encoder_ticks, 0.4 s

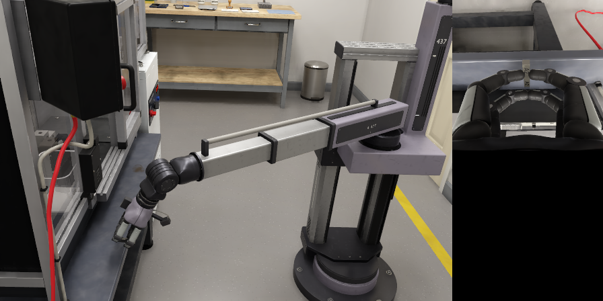R joints 58 217 223 -17 -65 -54, 542 -901 42, 0 -50 -87, 100 0 0, 5, tips 18 -11 130, 18 9 130, -18 6 129, -18 -6 129. Torso joints 540. Camera 1475 -646 805, -89 3 -45, 2 100 4
2704,217,223,1852,1308,1435,5,18,-11,130,18,9,130,-18,6,129,-18,-6,129,540

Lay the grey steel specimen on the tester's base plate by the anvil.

2702,216,221,1842,1319,1441,0,18,-5,126,18,0,125,-18,-1,125,-18,2,125,588
